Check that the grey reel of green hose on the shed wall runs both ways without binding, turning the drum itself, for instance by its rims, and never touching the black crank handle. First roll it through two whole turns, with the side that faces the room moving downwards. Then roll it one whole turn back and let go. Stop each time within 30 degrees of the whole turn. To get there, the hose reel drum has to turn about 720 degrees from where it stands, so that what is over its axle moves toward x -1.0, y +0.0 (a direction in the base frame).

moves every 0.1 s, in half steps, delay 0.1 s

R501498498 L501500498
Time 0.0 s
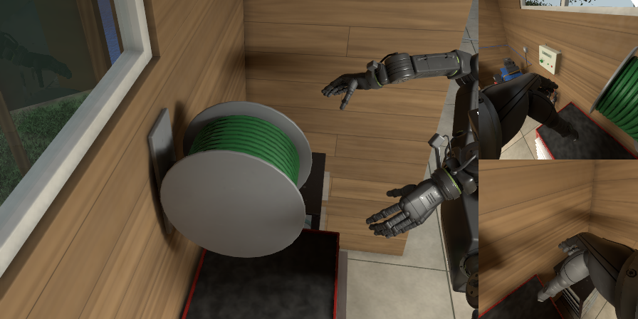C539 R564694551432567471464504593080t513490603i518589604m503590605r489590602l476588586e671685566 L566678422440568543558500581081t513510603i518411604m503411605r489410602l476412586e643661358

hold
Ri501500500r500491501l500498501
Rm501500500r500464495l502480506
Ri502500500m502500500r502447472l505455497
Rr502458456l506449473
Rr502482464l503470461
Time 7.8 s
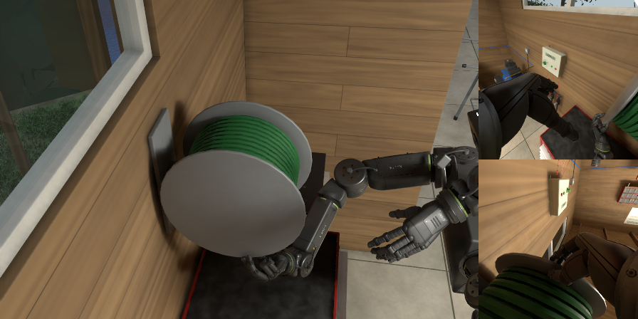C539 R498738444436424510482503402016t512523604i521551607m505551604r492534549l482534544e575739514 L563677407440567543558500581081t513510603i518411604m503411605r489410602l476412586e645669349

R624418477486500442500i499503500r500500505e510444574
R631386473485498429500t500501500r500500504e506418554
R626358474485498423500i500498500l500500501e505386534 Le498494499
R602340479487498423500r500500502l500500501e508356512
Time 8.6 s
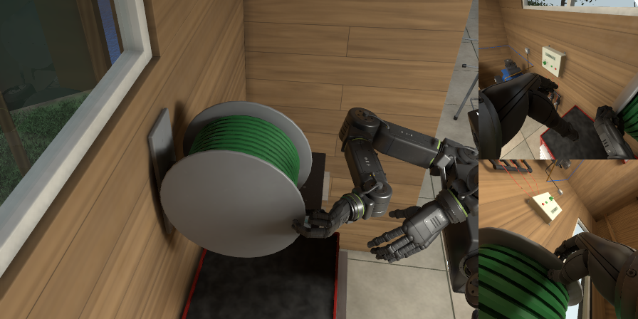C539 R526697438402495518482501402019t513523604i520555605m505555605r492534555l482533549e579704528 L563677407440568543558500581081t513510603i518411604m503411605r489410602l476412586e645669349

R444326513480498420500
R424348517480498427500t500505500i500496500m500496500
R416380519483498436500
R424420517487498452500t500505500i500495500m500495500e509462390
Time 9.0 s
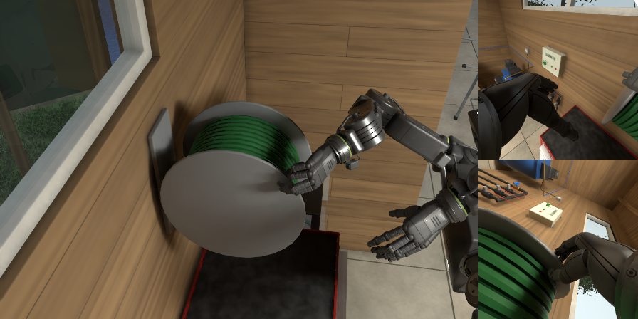C539 R516671441410540517482500402015t513525604i520553605m505553605r492534555l483533550e586684519 L563677408440568543558500581081t513510603i518411604m503411605r489410602l476412586e645669349

R442454514491498467500t500504500i500495500m500495500e511472404
R464476512495500481500i500495500m500495500e512482430
R484490509t500500499i500495500m500495500
R499500504498500501500t500500499i500495500m500495500
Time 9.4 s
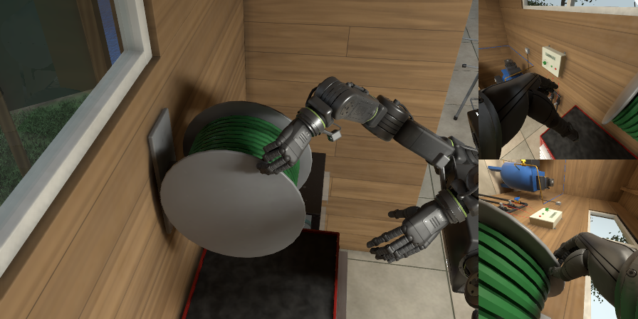C539 R506663442420558513483498402006t513528605i520547605m505547605r492534555l483533550e587678502 L563677407440568543558500581081t513510603i518411604m503411605r489410602l476412586e645669349

R515510500500500508500t500502500m500499500
R535524499503502518500t501515496i498495498m500496497r500500499l500500499
R561542494506502531500t503527489i497491495m499491494r500500497l500500498
R582574490510500545500t505533483i496487493m499487492e499524610
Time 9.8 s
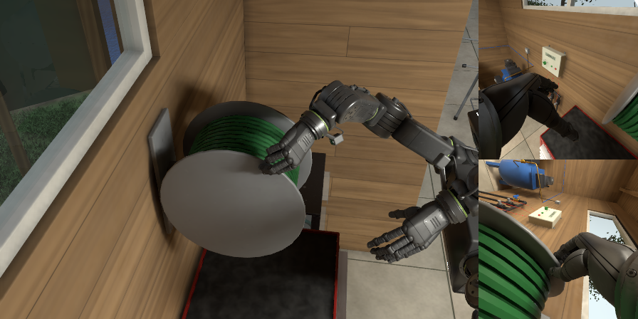C539 R509664442416553514482498402003t512529605i520545606m505545605r492534555l482533549e587679506 L563677407440568543558500581081t513510603i518411604m503411605r489410602l476412586e645669349

R599614483514500558500i497486492m499486491l501500498e498536606
R595650483516498568500t506529485i499484492m500484491r500500498l501500498
R577674485516498574500t508529485i502483492r500500498
R544686494514496575500m501485492r500500498l500500498
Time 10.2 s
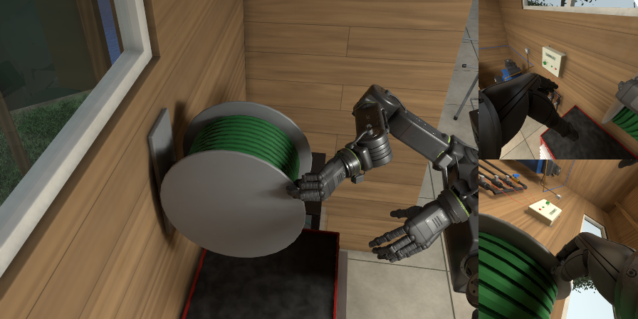C539 R524682439404519518481501402002t510531604i517546605m503546604r492534552l483533547e587684523 L564677407440567543558500581081t513510603i518411604m503411605r489410602l476412586e645669349

R508690500514496575500
R473686507514498575500i497485493r500500498l500500498e452658500
R442680514515498577500e464660491
R409666523515500579500e476650482 L497500503e499502498
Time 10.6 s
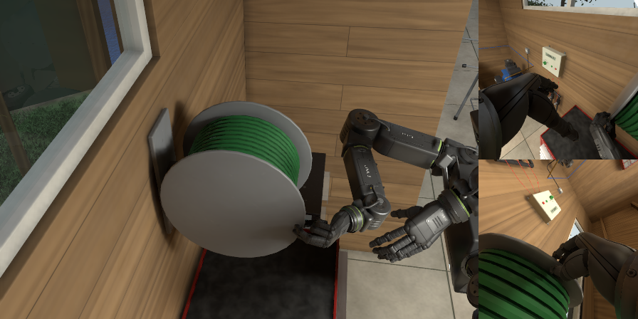C539 R525711438405473517482501402002t512531604i523545605m504545604r492533550l483533545e579706527 L564677407440567543558500581081t513510603i518411604m503411605r489410602l476412586e645669349

R379650529517500578500m500486493r499501498l500501499e483636461
R370624531518500574500t502516494i495492497m500493497r500500499e489612443
R374588530517500564500t499500500i499500500m499500500r500500501l500500501e494596431
R399556525516500550500t500499500i500501500m499501500l500499501e498574430
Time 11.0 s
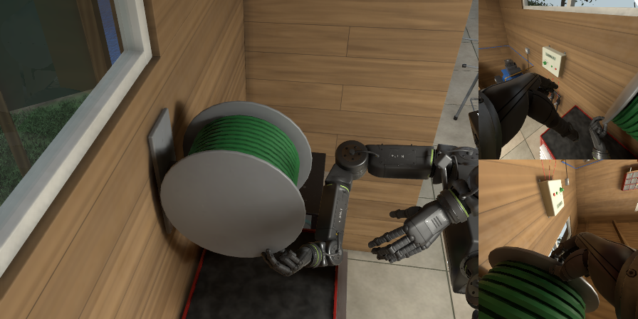C539 R507733442427433513482501402003t512530604i524545605m504545604r492534548l482534544e575729522 L563677407440568543558500581081t513510603i518411604m503411605r489410602l476412586e645670349

R431532519511502534500t500499500i501501500m500501500
R468514511507502517500t501499499i501502499m500501499
R501500504501502502500t500498499i500502499m500502499
R534488497496502485500t500494500i500509500m500508500r500500502l500500501
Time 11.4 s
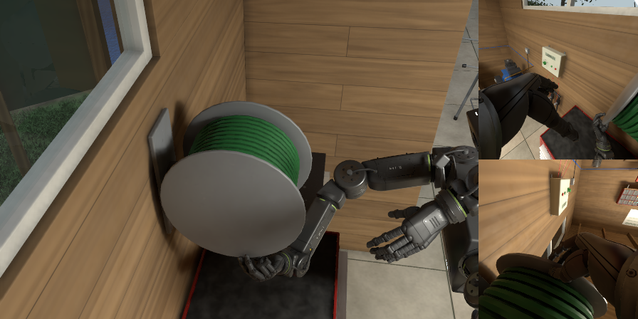C539 R496739444440420508482503402007t512527604i525547605m504548604r492534550l482533545e575739512 L563677407440568543558500581081t513510603i518411604m503411605r489410602l476412586e645669348

R566474490494502471500t500496500i499508500m501507501r500500503
R597450484490500455500i497505500r500500503l500500503e508462576
R624418477486500440500t501500500i497501500r500501503l500500503e510444576
R634386474485498429500i497500500m501501500r500500503e507416556
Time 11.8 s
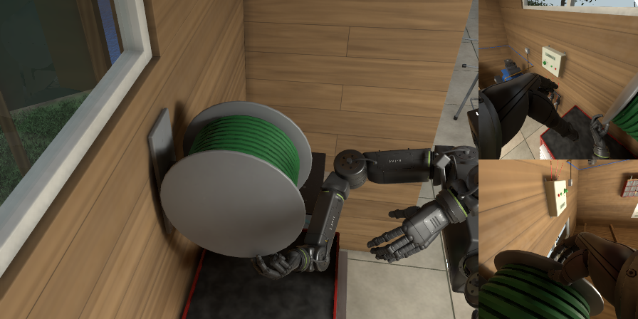C539 R506734443426434513481502402019t512523604i522555605m504554605r492534553l482533547e576736520 L563677407440568543558500581081t513510603i518411604m503411605r489410602l476412586e645669348

R626358474486498425500e506384536 Le498496501
R602340479487498423500l500500502e509360516
R573328486487498423500e523328502
R540320493485498421500e538324494
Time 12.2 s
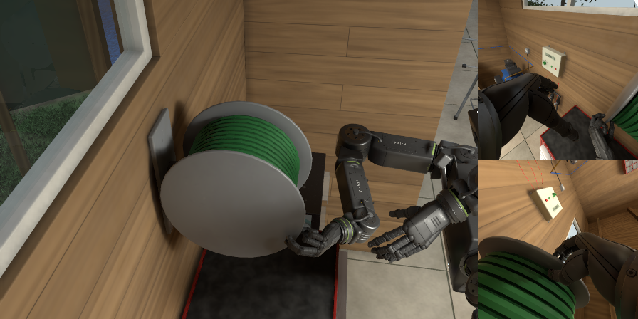C539 R524712439405473517482501402019t513523604i520555605m505555605r492534555l482533549e577719528 L563677407440567543558500581081t513510603i518411604m503411605r489410602l476412586e645669348

R506316500485498421500e548336485
R473320507482500420500
R442326514480498420500
R424348517480498427500t500504500i500497500m500496500
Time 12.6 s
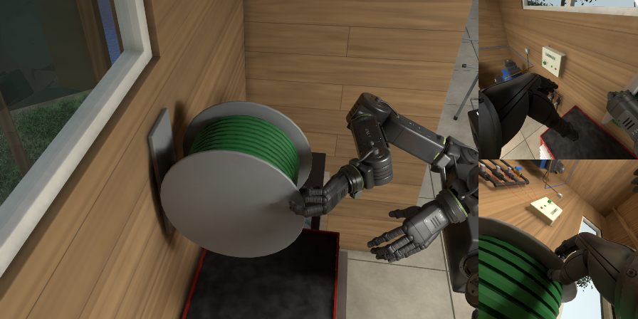C539 R522683439404519519481501402019t513524604i520555605m505555605r492534555l482533550e584691526 L563677407440568543558500581081t513510603i518411604m503411605r489410602l476412586e645669349

R416380519483496436500
R424420517487496452500i500497500m500496500e509464390
R440454514491498467500t500503500i500496500m500496500e511474404
R464476512495500481500t500503500m500496500e510484431
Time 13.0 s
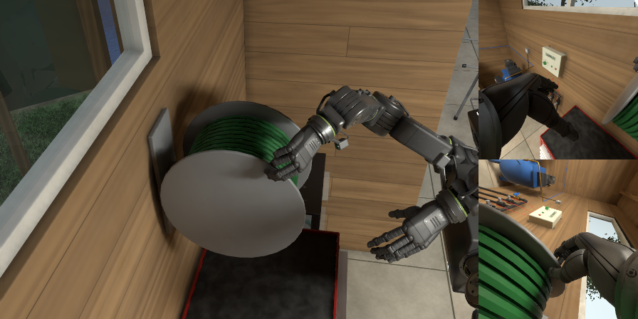C539 R509664441416553514483499401012t513527604i520552605m505551605r492534555l482533550e587680509 L563678407440568543558500581081t513510603i518411604m503411605r489410602l476412586e645669349

Rt500498500i500496500m500496500e506494461
Ri500496500m500496500
R499500504i500496500m500495500
Ri500496500m500497500
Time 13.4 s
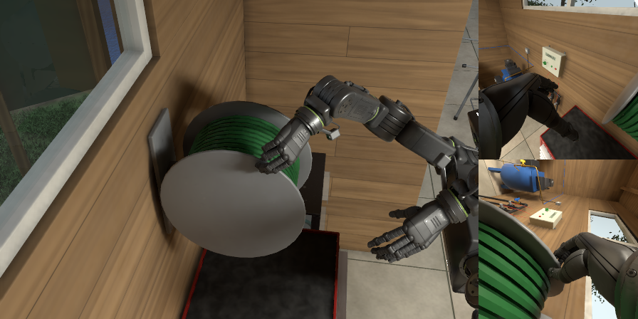C539 R506663442420558513483498401008t513526604i520547605m505546605r492534555l482533550e588678501 L563677407440568543558500581081t513510603i518411604m503411605r489410602l476412586e645669349

Ri500495500m500501500
Rt500504500i499499500m500498499
Rt501514496i498495497m499493496r499500499l501500499
Rt502524491i497490495m499488494r500500497l501500498
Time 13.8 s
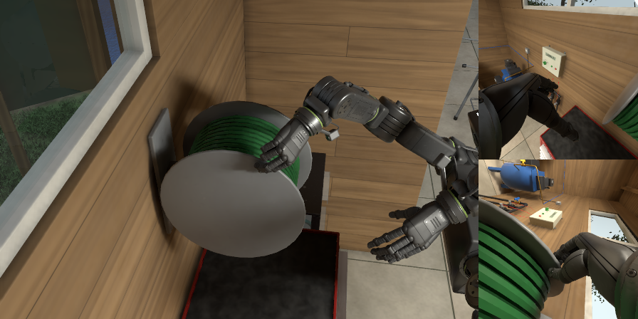C539 R506663442420558513483498402006t513527604i520545606m506545605r492534555l482533550e588678500 L563677407440568543558500581081t513510603i518411604m503411605r489410602l476412586e645669349

R507500504499500502500t503529486i496486492m498485491
R517502502500500506500t503527487m498485491l501500498
R531514498502500514500t503528486i494485493m496484491r500500498l501500498e502496553
R555534495507500525500i492487494r500500498
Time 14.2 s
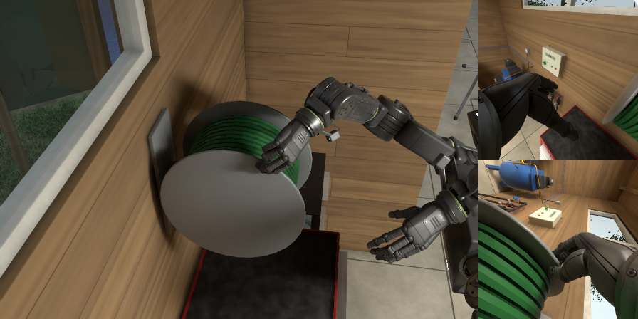C539 R506663442419556513482498402002t514529604i524543604m506544605r492533552l483533548e588678502 L563678407440568543558500581081t513510603i518411604m503411605r489410602l476412586e645669349

R576558492508500537500t503529485r500500498l500500498
R596598486512500553500
R600636485515500564500i492486493r499500498l500500498
R586668489517498570500
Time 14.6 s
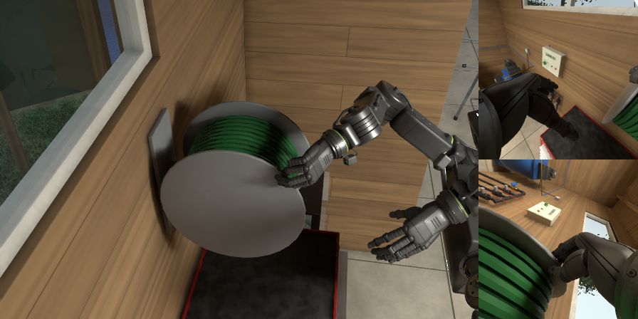C539 R518673439407533518481499402002t514529604i524543605m506544605r492533550l483533545e590677518 L563677407440567543558500581081t513510603i518411604m503411605r489410602l476412586e645669349

R559686494516496572500
R523690500514496575500t504528486i495484492r500501499l500501499
R489690507512496575500
R454682515513496577500
